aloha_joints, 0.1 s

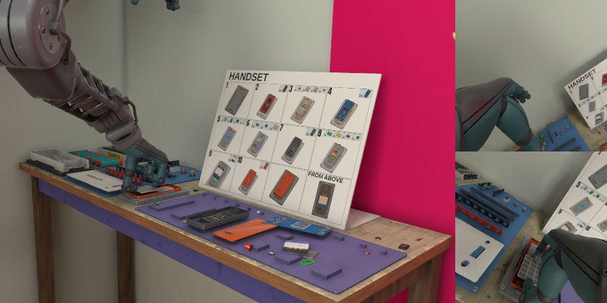R joints -38 26 -32 118 -31 -44 60, 230 -129 15, 1 10 -99, 100 -1 1, 26, tips 16 19 107, 17 74 108, 7 45 63, -10 43 56. L joints 102 20 -88 134 68 -101 111, 340 -21 445, 0 0 -100, -100 0 0, 96, tips 15 12 123, 21 -106 124, 4 -106 125, -13 -107 122. Torso joints 561. Base. Camera -343 -997 296, 68 71 -18, 73 -69 2
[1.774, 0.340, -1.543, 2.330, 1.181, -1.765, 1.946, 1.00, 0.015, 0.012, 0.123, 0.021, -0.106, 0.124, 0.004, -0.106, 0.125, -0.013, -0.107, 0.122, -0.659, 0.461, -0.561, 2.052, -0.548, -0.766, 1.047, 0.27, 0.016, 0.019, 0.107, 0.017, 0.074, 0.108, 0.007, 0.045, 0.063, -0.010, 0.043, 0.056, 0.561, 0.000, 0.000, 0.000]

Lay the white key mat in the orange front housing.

[1.774, 0.340, -1.543, 2.330, 1.181, -1.765, 1.946, 1.00, 0.015, 0.012, 0.123, 0.021, -0.106, 0.124, 0.004, -0.106, 0.125, -0.013, -0.107, 0.122, -0.657, 0.460, -0.559, 2.042, -0.546, -0.753, 1.053, 0.11, 0.016, 0.024, 0.105, 0.017, 0.069, 0.106, 0.007, 0.045, 0.063, -0.010, 0.042, 0.056, 0.561, 0.000, 0.000, 0.000]
